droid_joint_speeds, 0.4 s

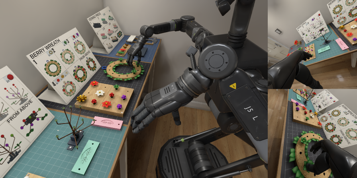R joints 33 90 -28 114 97 -52 -15, 427 -374 57, -1 -2 -100, 81 58 -2, 41, tips 14 19 124, 23 75 125, 6 76 125, -10 40 66, -21 39 60. L joints 101 77 -50 122 87 -100 43, 400 337 271, 0 0 -100, -100 0 0, 96, tips 15 12 123, 21 -106 124, 4 -106 125, -13 -107 122, -28 -104 102. Torso joints 196. Base. Camera 480 663 633, -4 -80 -61, -100 4 2

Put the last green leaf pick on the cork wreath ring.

[0.62, -0.71, 0.10, 0.02, -0.44, -0.89, 0.39, 0.56, -0.002, -0.004, 0.000, 0.000, 0.000, 0.000, 0.000, 0.000, 0.000, 0.000, 0.000, 0.000, 0.000, 0.000, 0.000, 0.00, 0.01, 0.00, 0.00, 0.01, 0.00, 0.00, 0.00, 0.000, 0.000, 0.000, 0.000, 0.000, 0.000, 0.000, 0.000, 0.000, 0.000, 0.000, 0.000, 0.000, 0.000, 0.000, -0.001, 0.000, 0.000, 0.000]
